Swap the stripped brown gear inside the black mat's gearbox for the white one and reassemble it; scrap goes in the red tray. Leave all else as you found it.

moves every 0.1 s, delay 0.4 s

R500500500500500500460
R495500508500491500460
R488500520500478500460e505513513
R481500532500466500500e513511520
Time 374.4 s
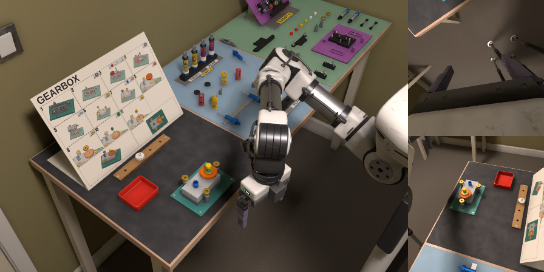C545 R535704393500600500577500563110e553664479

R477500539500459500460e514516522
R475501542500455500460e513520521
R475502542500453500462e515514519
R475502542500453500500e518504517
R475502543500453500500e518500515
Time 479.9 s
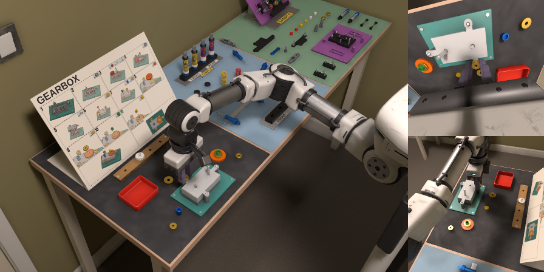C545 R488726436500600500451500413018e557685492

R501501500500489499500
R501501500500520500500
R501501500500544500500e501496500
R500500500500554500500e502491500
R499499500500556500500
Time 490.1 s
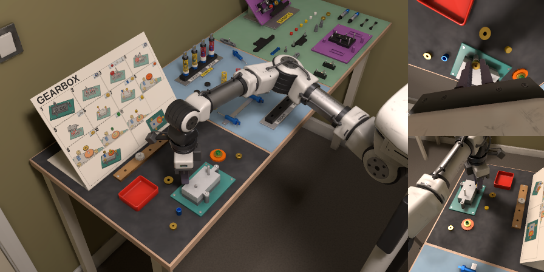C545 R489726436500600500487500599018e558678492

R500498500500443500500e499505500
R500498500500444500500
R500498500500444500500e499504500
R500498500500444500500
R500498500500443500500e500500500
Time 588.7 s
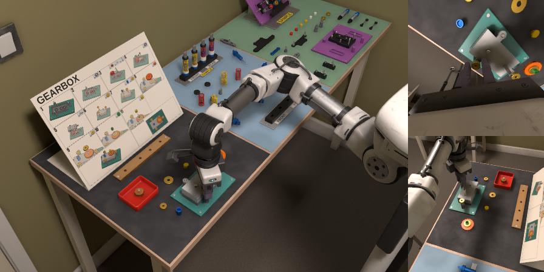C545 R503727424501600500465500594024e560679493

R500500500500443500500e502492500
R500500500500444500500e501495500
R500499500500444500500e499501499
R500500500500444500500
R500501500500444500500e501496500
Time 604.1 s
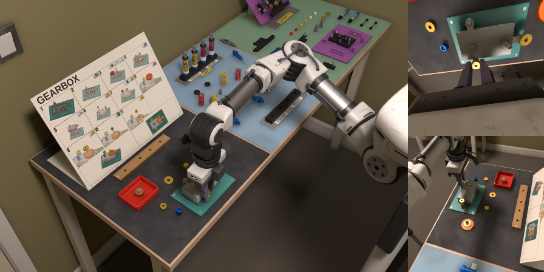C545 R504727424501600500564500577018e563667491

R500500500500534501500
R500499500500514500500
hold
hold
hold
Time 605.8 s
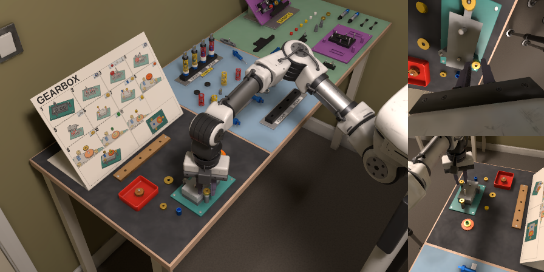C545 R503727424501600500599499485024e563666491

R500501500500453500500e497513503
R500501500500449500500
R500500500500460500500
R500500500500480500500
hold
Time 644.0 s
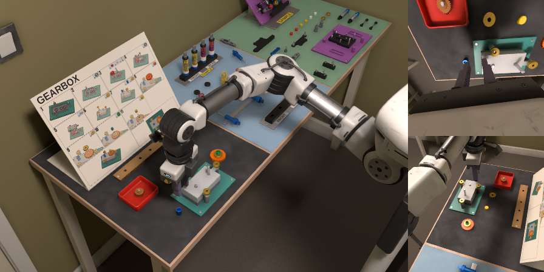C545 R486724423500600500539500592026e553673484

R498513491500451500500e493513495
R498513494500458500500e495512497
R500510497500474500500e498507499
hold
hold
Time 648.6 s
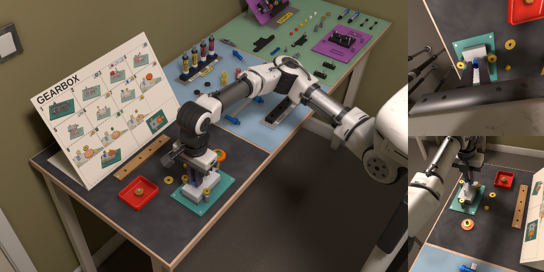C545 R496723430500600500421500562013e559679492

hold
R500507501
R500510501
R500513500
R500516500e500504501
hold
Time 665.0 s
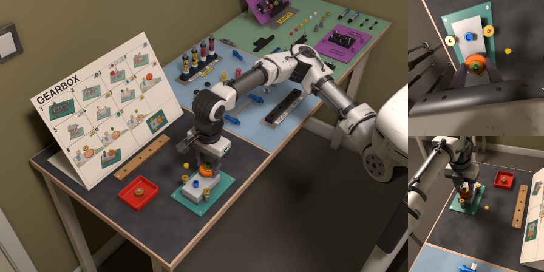C545 R505724441500600500421500562042e571675501

hold
hold
R500501500500500500514
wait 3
R500500500
hold
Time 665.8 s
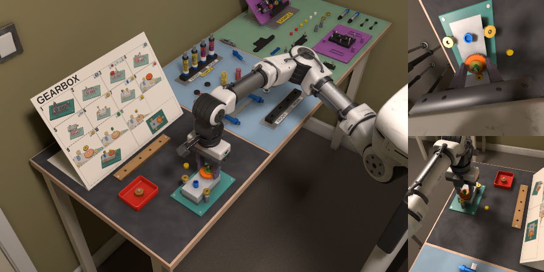C545 R505726441500600500421500562042e571677501

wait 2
R500486500500500500469e501490498
R499473501e501484496
R493472507e500486496
R486482515
R475495525
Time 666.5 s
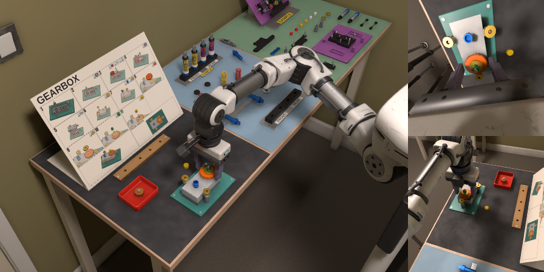C545 R505726441500600500421500562056e571677501

R468508533
R471526531e492514499
R478539523e495517501
R487541513
R495534505
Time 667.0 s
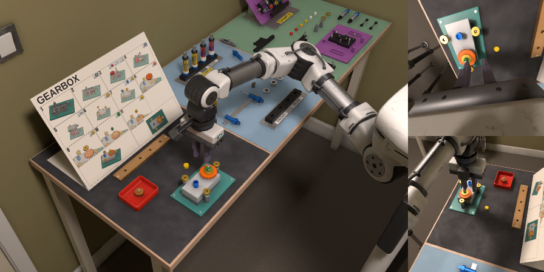C545 R498716447500600500421500562025e570673499

R499520501
hold
R500501500
hold
hold
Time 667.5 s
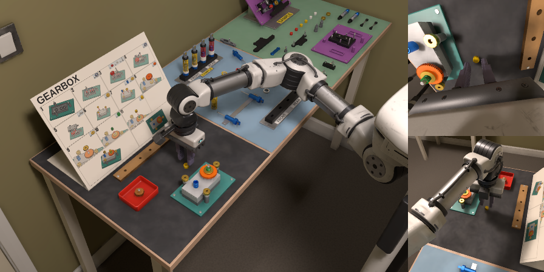C545 R488733457501600500421500562025e567682500

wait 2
R500504500
R500509500
R500509500
R500506500
hold
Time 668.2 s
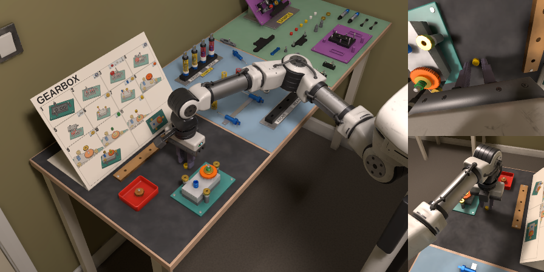C545 R488735457500600500421500562025e567683500

hold
R500500500500500500474
hold
hold
hold
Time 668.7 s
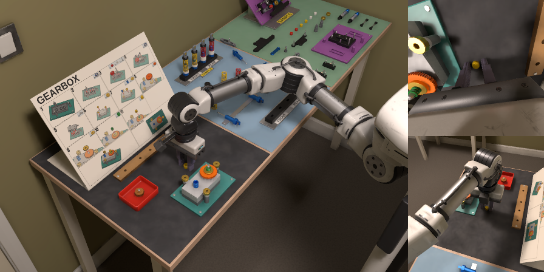C545 R488738457500600500421500562025e567685500

hold
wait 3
R504486496e501490499
R509472490e503482499
R517463483e505478499
R522461477
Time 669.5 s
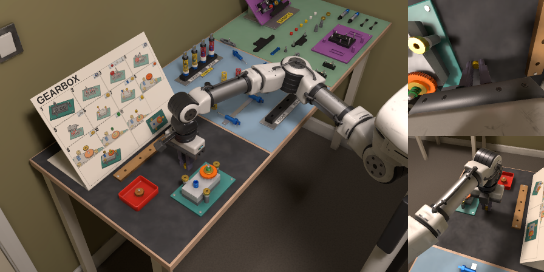C545 R488738457500600500421500562014e567685500

R525462474
R525466473
R521477478
R515489485e502490498
R508497492
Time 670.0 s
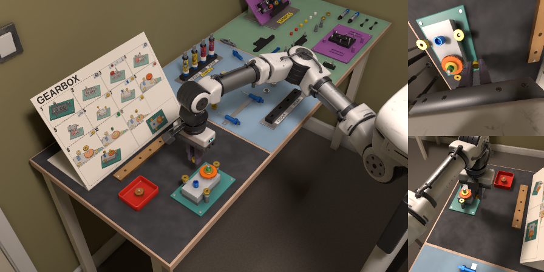C545 R496722449500600500421500562014e570676500

hold
hold
hold
hold
hold
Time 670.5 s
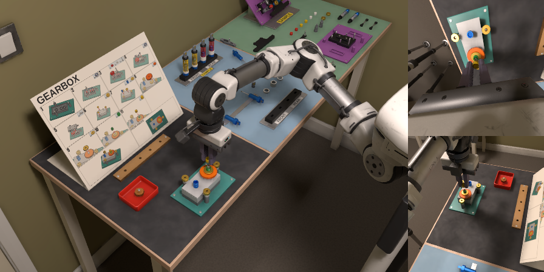C545 R505714441500600500421500562014e572670499

hold
R500508500
R500514500
R500512500
R500508500
R500507500
R500508500
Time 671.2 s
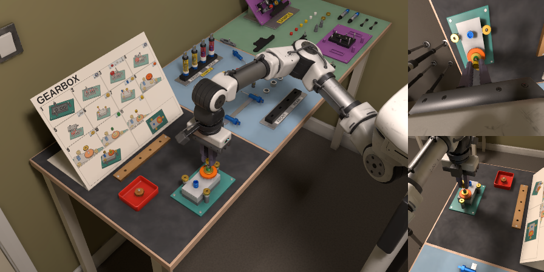C545 R505716441500600500421500562014e571671500

R500506500
hold
hold
R500507500
R500510500
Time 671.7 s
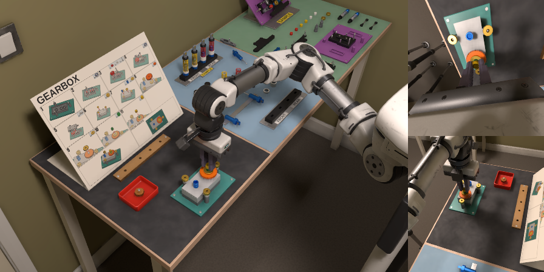C545 R505720441500600500421500562014e571674500

R500513500
R500515501
hold
R500514501
hold
hold
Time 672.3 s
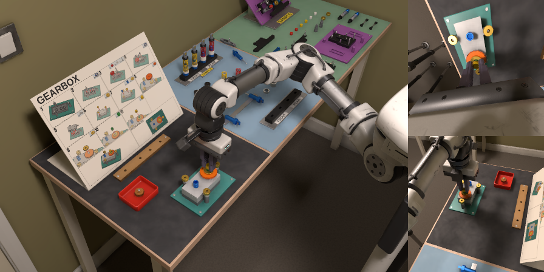C545 R505720441499600500421499562014e571674500

R500508501
R500503501e500498499
R500500500e500496499
R500498500
R500497500
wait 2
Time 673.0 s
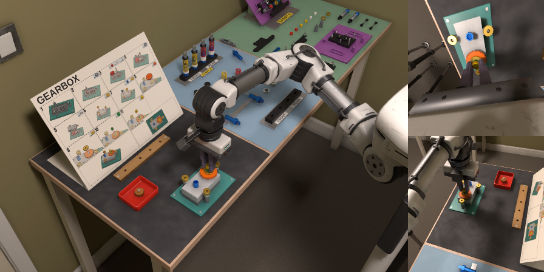C545 R505721441500600500421500562014e571674500

R500498500500500500512
hold
hold
hold
hold
hold
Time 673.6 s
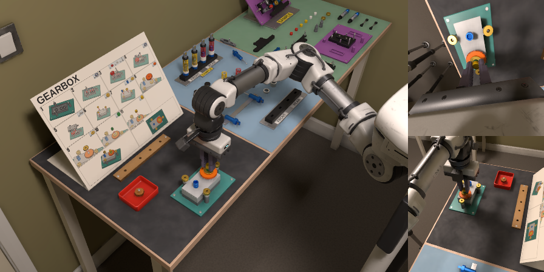C545 R505720441500600500421500562017e571674500

R502490497500500500540
R505478493500500500540
R508468489500500500540
R510463486500500500540e500479492
R511462484500500500540e500478491
R512464484e500479491
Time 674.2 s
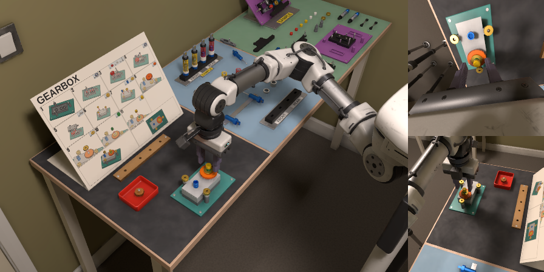C545 R505717440500600500421500562047e571673500

R510474486e499485492
R507484490e500490495
R503493495
hold
hold
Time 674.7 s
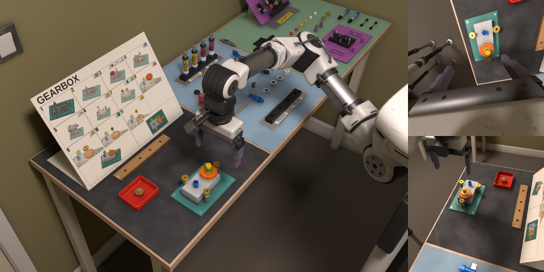C545 R511698433500600500421500562109e571663496

hold
hold
hold
hold
hold
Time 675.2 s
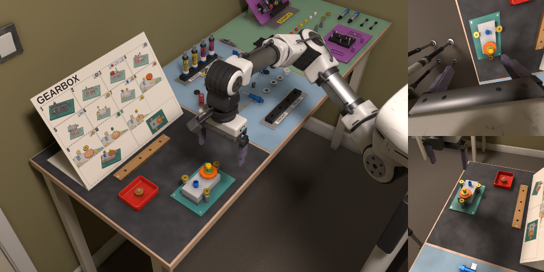C545 R512695431500600500421500562109e571660495

hold
hold
hold
hold
hold
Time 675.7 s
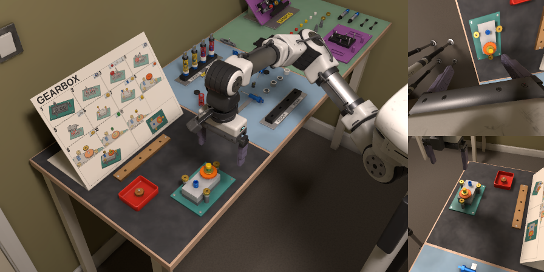C545 R512695431500600500421500562109e571660495

done
